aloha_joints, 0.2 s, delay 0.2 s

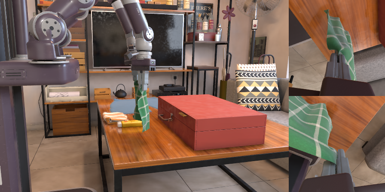R joints -22 45 -8 116 -7 32 -15, 417 -64 268, -4 -9 -100, 68 -73 4, 6. L joints -3 36 -2 120 39 30 26, 420 101 289, 0 -32 -95, 86 -49 16, 2. Torso joints 622. Base. Camera 184 -1076 423, 23 96 -18, 97 -23 0
[-0.049, 0.632, -0.026, 2.097, 0.685, 0.527, 0.462, 0.02, -0.376, 0.777, -0.143, 2.019, -0.125, 0.559, -0.259, 0.06, 0.622, 0.000, 0.000, 0.000]

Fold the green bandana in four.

[-0.019, 0.636, -0.007, 2.102, 0.778, 0.539, 0.386, 0.01, -0.410, 0.786, -0.143, 1.987, -0.215, 0.630, -0.425, 0.01, 0.622, 0.000, 0.000, 0.000]
